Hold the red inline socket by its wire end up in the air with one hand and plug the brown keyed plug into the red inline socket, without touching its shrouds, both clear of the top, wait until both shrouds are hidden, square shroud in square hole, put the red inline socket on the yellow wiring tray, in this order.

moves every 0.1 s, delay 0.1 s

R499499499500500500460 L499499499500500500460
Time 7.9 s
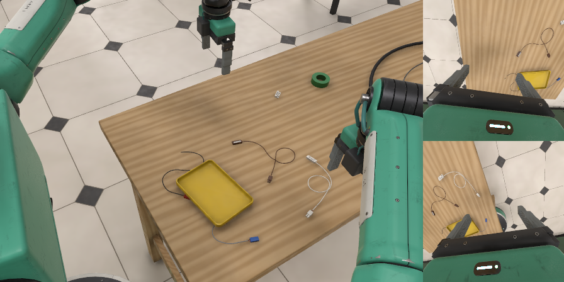C548 R569645349500600500540500408110e536602263 L506646451499600500541500409110e418604478

R498500501500499500460 L498500496500502500460
R495501505500497500460 L498500490500504500460
R492503509500495500472 L497501483500508500460
R490504513500493500500 L496503477500511500468
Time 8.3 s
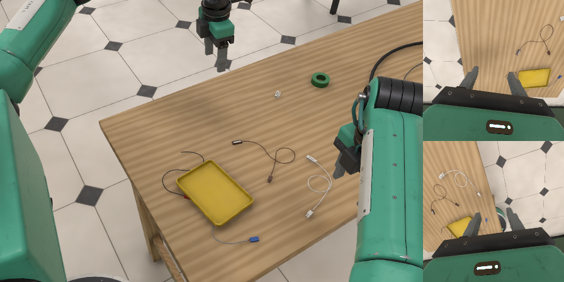C548 R568646351500600500543500410050e536602264 L506646448499600499537500407058e418605478

R489506516500491500500 L495505472500513500500
R488507519501489500500 L494505468499516501500
R487508520501489500500 L494506467499516501500
R486509520500490500500 L494506466499516500500e511500496
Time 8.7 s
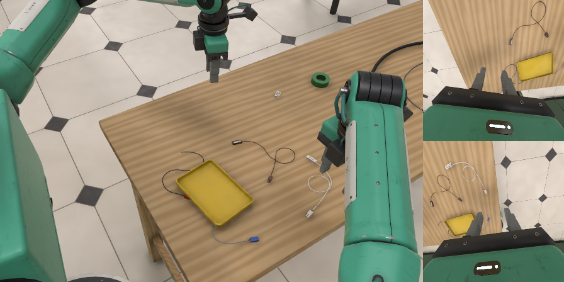C548 R563649359499600500556500417050e537603269 L504649436498600499515499401036e420605477

R486509519500490499500 L494507467499516500500e511500496
R486509519500489499500 L494507467499516500500e513500495
R487510519500489500500 L494508466499516500500e516503494
R487511520501490500500 L494508466499517500500e516504494
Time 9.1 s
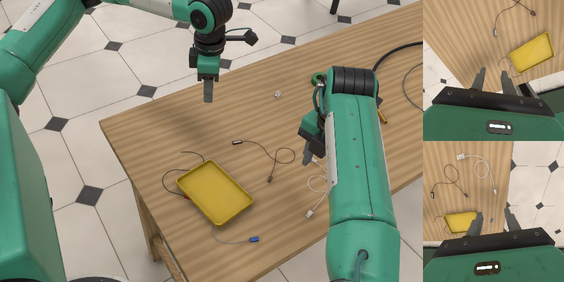C548 R558653368500600499568499427050e537605276 L501652422498600498491498400036e425605476

R487512520501490500500 L494509466499517501500e518504493
R487512519500489500500 L494509466499516501500e519504492
R487513519500490500500 L494511466499516500500e518503492
R487514519500490500500 L494512467499516500500e519505491
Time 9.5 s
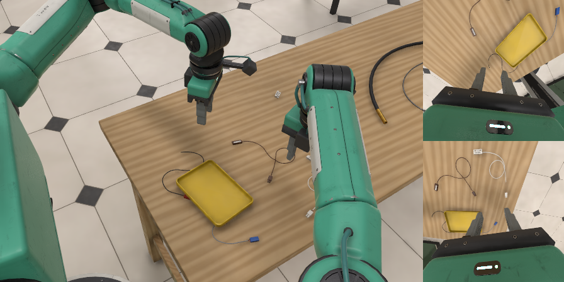C548 R552659377500600500579500439050e537608284 L499657407497600498466497406036e431607473

R487515519501490500500 L494512467499515500500e520505490
R487517519501491500500 L494513466499515500500
R487519518500491499500 L494516466499516500500
R488520517500491499500 L494518466499515500500
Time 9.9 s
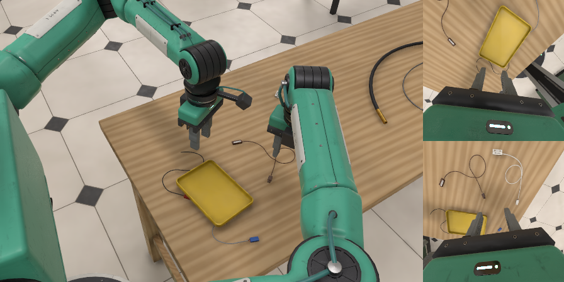C548 R547667386500600500587500451050e536612292 L496663393496600497445495417036e440608469

R489522516500492500500 L494520466499515500500
R490525515500493500500 L495524468499514500500
R492526512501495500500 L495528471499512500500
R494526508501497500500 L496530476499509499500
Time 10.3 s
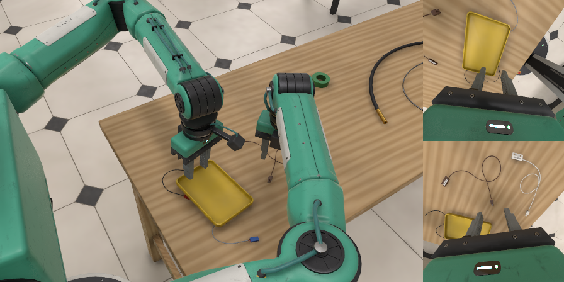C548 R543677393500600500592500462050e535617300 L494673379495600497428494431036e450613463

R496521504 L497527484499506499500
R497516501500499500500 L498522492e505511497
R498509500 L498513496
L499505498
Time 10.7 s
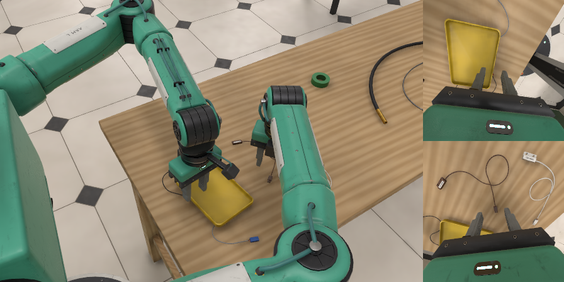C548 R541686395500600500593500464050e534622303 L493684373496600496423494436036e455620459

L499500499
hold
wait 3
L499498499
R499498498
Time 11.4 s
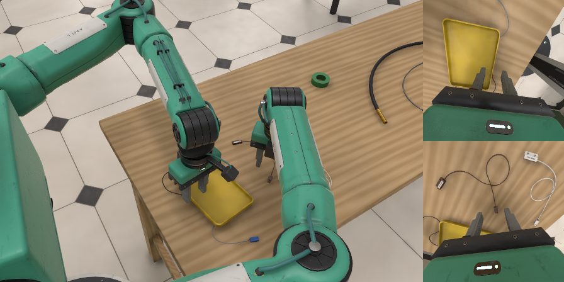C548 R541687395500600500593500464050e534623303 L493685373496600496423494436036e455620459

L499499499
hold
hold
L499504499501500500484
L499508498
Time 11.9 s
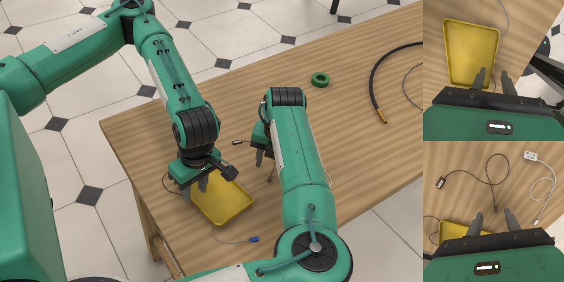C548 R541686395500600500593500464050e534623302 L493685373496600496423494436036e455620459

L499513498500501500500
L500516499500501500500
L500515499
L499511499
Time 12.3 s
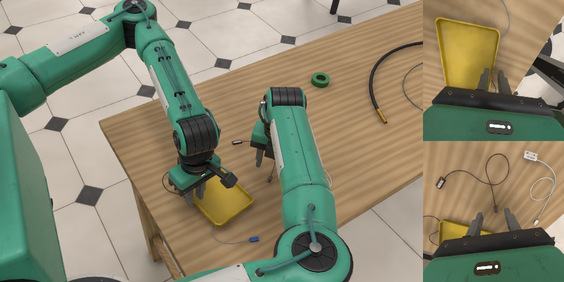C548 R541686395500600500593500464050e534623302 L493690373495600496423494437020e456623458

hold
L499500499
hold
hold
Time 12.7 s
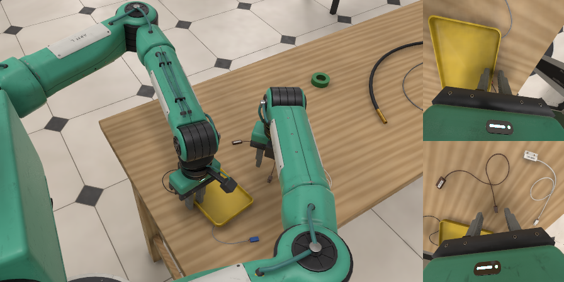C548 R541686395500600500593500464050e534623302 L492693372495600496423494437020e456625458

L500499500500500500480
hold
hold
hold
hold
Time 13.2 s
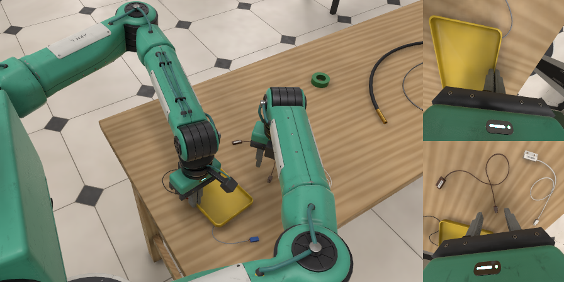C548 R541686395500600500593500464050e534623302 L493693373495600496423494437002e456625458

hold
L499499499
hold
L499498499
L500496500
L503494502
L506494504501500499500
L508496506502500498500
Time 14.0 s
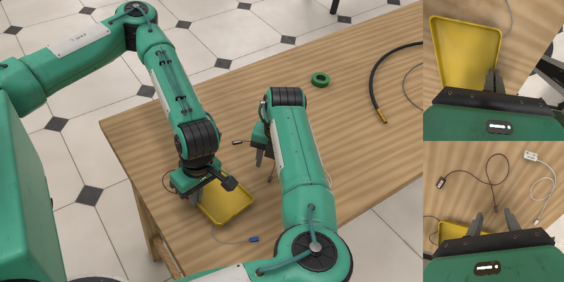C548 R541686395500600500593500464050e534623302 L493692373495600496423494437002e456625458

L509499508502500498500
L509502508502500498500
L508505507502500498500
L506506504
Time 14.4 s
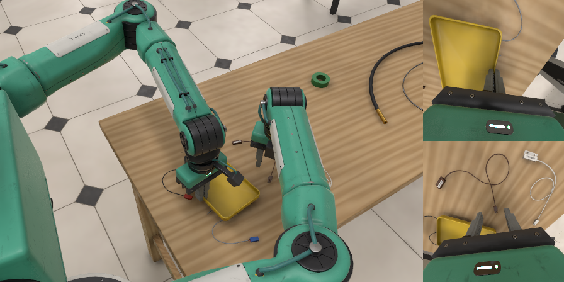C548 R541686395500600500593500464050e534623302 L497692376498600499423498437002e456624459

L503505502
L500503500
L499501500
hold
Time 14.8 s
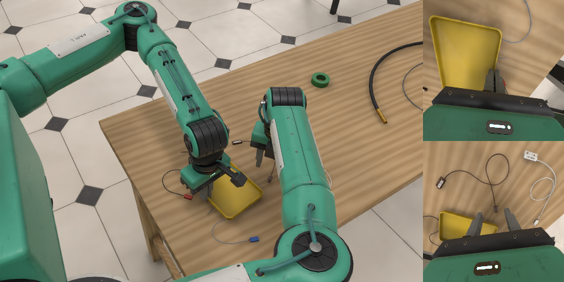C548 R541686395500600500593500464050e534623302 L499694378499600500423499437002e456625459

hold
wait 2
L499500499500500500520
hold
hold
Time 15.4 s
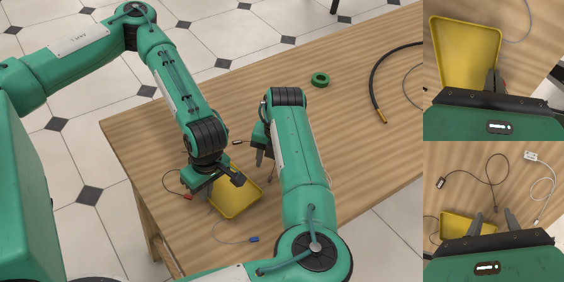C548 R541686395500600500593500464050e534623302 L499695378499600499422499437002e455625459

hold
hold
hold
L499496499e501494499
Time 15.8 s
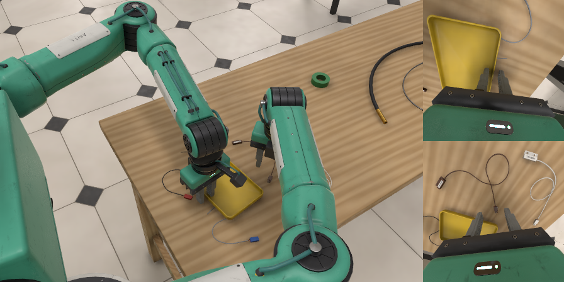C548 R541686395500600500593500464050e534623302 L499695378499600499422499437022e456625459

L498492499e500492500
R499500499500500499472 L496488500500497500500e497495503
R500502500 L493487500500492500500e497496502
R501503500 L490488501501487500500
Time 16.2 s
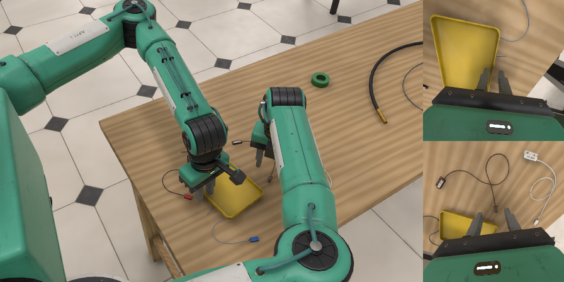C548 R541687395500600500593500464049e534622302 L498692378499600499424499435022e455623459

R501505499 L488491501500484500500
R502507499 L488494500500482499500
R502508500500501500500 L488497500500481499500
R501508500 L487500500500482500500
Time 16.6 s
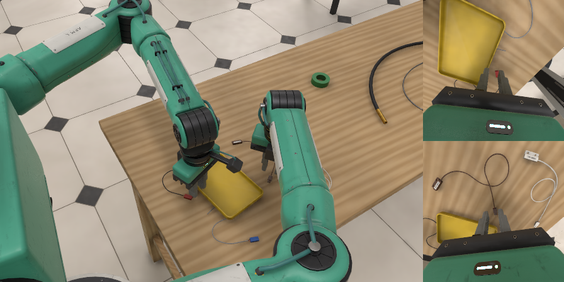C548 R542689395500600500593500464022e534624303 L495688379499600500438499422022e453621461

R501509500 L486504501500483500500
R500509500 L487509501500485500500
R500508499 L488514501500490500500
R500506499 L491516500500495500500e499507500
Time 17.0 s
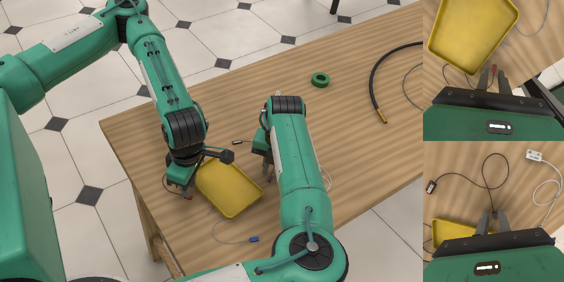C548 R543693395500600500593500463022e534626304 L488690379500600500463500407022e450623463

R500504499 L495514500
R499503499 L498509499
R499503499 L499505499
L499502499
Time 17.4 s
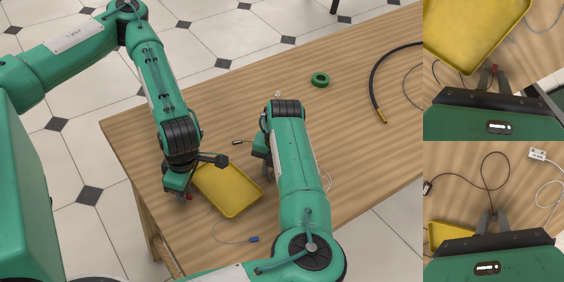C548 R543696395500600500593500463022e534628304 L486696380500600500467500405022e450625464

hold
hold
hold
R499500499500500500478 L499500499501500500478
R499499499 L499499499
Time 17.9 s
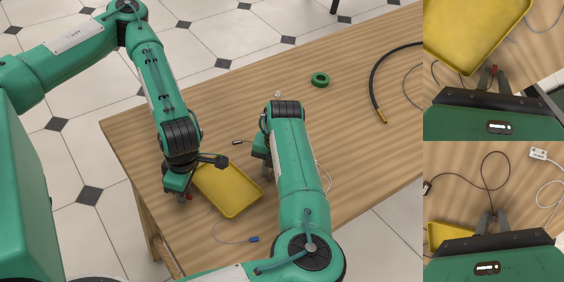C548 R543696395500600500593500463019e534628304 L486696380500600500467500405020e450625464

hold
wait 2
R500498498 L499498499
R499490498 L499493499
R498481499501500500500 L500487500
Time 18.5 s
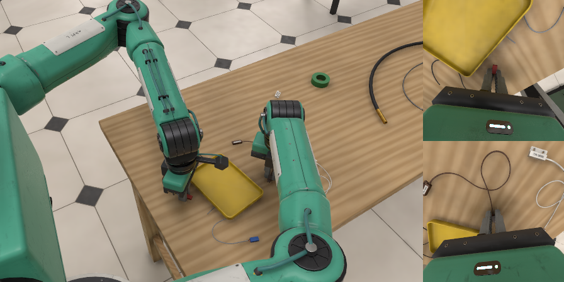C548 R543696395500600500593500463009e534628304 L486696380500600500467500405009e450625464

R497473499504501500500 L501481502499500500500
R496469499508503501500 L502476503497500500500
R496471500512504502500 L503475505494501500500
R495476501515505502500 L504478505491501500500
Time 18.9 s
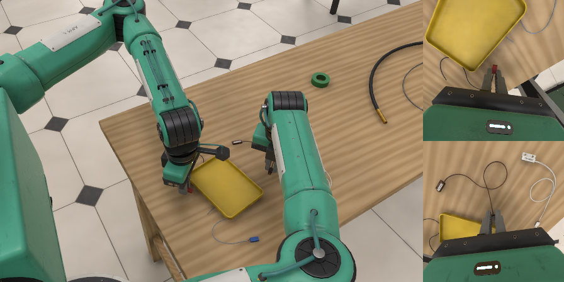C548 R542686395500600506592502461009e535623299 L487689381500600498467498406009e448622465

R495481501517506502500 L504481505489500499500
R495483502517506503500 L504484505489500499500
R495484501517506503500e505507473 L504487505489501499500
R495485501517506503500e505508473 L504489504488501499500
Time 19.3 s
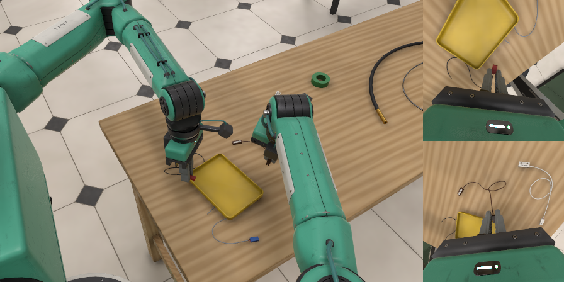C548 R540677396499596530588515455009e538624287 L489680383501599483467484407009e439622471

R495486501517505504500e503510474 L504490504488501499500
R495487502517505505500e502514476 L504490504488501499500e484507508
R495487501517505505500 L504490504489500499500
R495487501517505505500 L504490504489500499500
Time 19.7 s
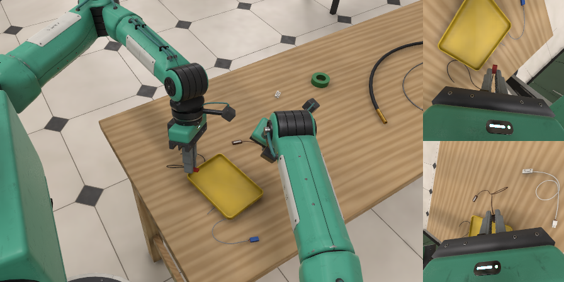C548 R538671397497585553583531454009e539627275 L491676385501594465465468412009e430625476

R495488501517504505500 L504492503488501499500
R495487501517504505500 L505492504488501499500
R495488500517504505500 L504492504488500499500
R495489500517504506500 L504491504488500499500
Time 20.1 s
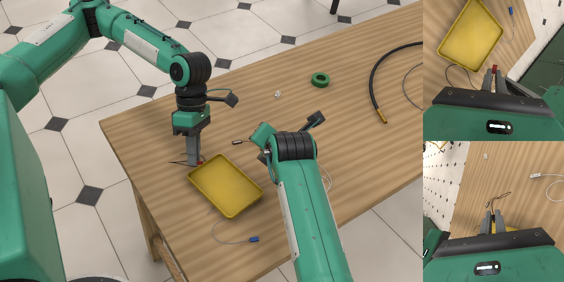C548 R537666398496568573577548458009e539635265 L493672387502586449464453419009e423629478

R494489500517503506500 L505492503488500499500
R494488500517503506500 L505492503489501499500
R494488500517503507500 L505492504489501498500
R494489499517502507500 L504492504488500498500
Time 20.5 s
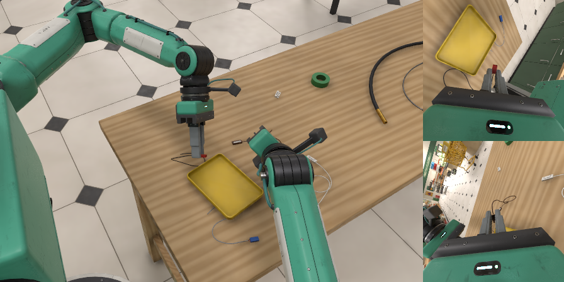C548 R535662398496550586571562467009e537644258 L495669389503577436463442428009e418634480

R494489499517502507500 L505492504488500499500
R493489499517502507500 L505492504488500499500
R493490499517501507500 L506492504488501499500
R493490499517501507500 L506492504488501499500
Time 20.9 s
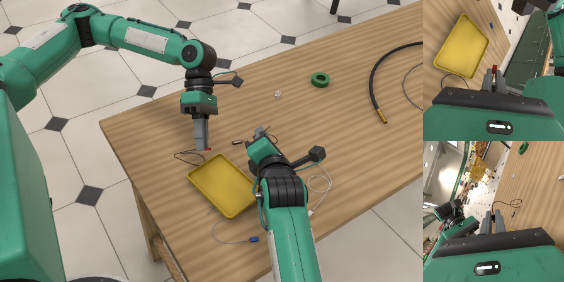C548 R532656398495524597562577484009e534654253 L498665391504563422461429441009e415638480

R492490499517501507500e495513496 L507491504489500498500e499508499
R491490498517500507500 L507491504488500498500
R491490497517499507500e505485499 L508491504488500499500
R490491497517499507500e505487502 L509491504489500499500
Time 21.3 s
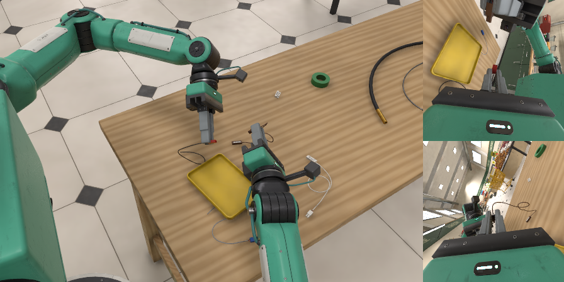C548 R529653398495498600553585505009e531660251 L501662394505548412459421455009e414643480

R488492497515499506500e501499505 L511490504490500499500
R487494498513499506500e498508506 L512491504491500499500
R486498499510499504500e497512506 L512491502494500499500
R485500499506500502500e496513505 L510493500
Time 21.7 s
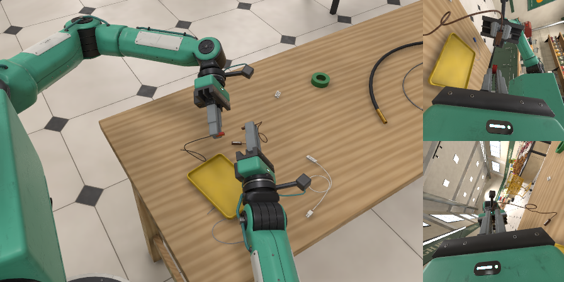C548 R525650397495475597544586525009e531660251 L506658396505533406458415468009e415647479

R490500499503500501500e498507503 L506495499499500500500
R496499499e500501502
Re501499501
hold
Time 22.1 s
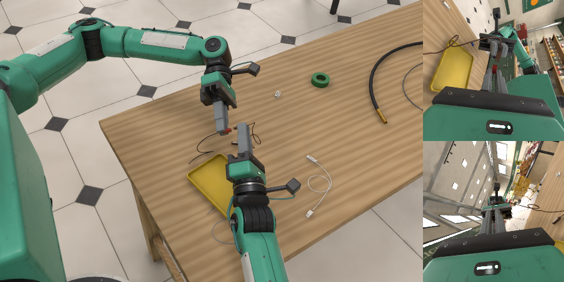C548 R522650397495469595543585530009e530664253 L509656396505530405458414470009e418648478

hold
hold
hold
hold
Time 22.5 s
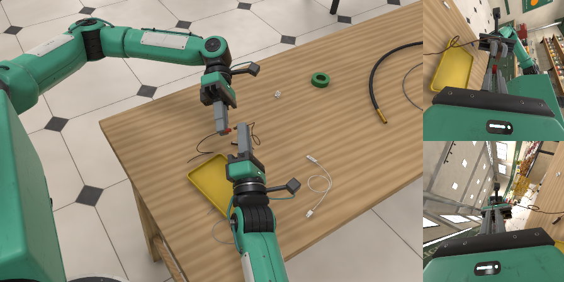C548 R521650397495469595543585530009e530664253 L509656396505530405458414470009e418648478

hold
hold
hold
R499500499
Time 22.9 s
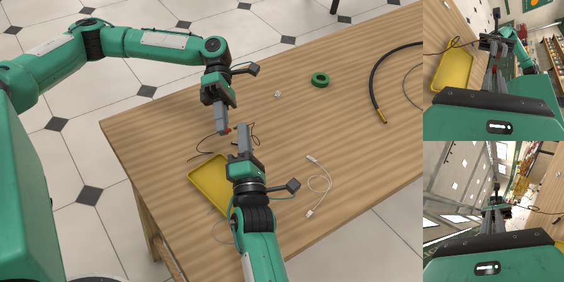C548 R522650397495469595543585530009e530664253 L509656396505530405458414470009e418648478

R498501499
R497501500499500501500
R496501500
hold
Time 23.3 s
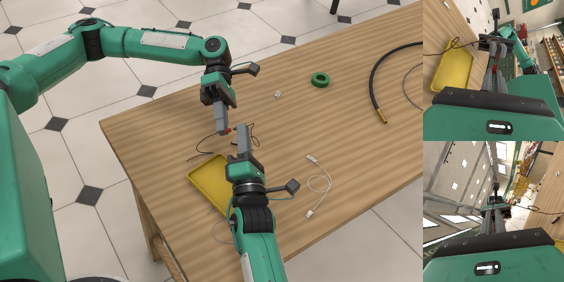C548 R521651397495470595542586530009e530664253 L509656396505530405458414470009e418648478

R497500500
hold
hold
hold
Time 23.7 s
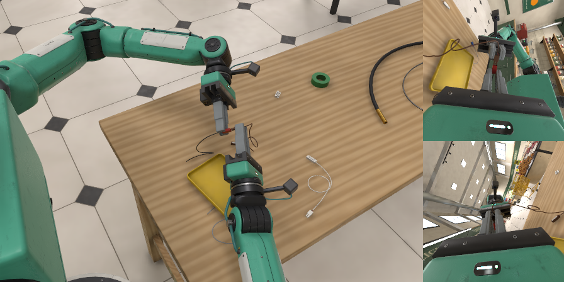C548 R520651398495470595542586529009e530665253 L509656396505530405458414470009e418648478

hold
hold
hold
hold
